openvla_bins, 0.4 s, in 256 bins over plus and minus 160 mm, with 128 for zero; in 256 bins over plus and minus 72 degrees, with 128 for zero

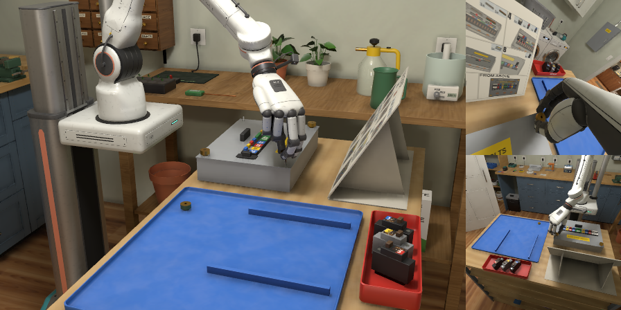R 134 -15 1373, 1 93 37, 42 33 -85, 16, tips 23 49 176, 34 86 177, 8 86 177, -15 61 79, -31 60 72. Base. Camera 599, -2 -93 -36

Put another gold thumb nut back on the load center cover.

128 132 129 128 128 128 3 128 128 128 128 128 128 128 128 128 128 128 128 128 128 128 128 128 128
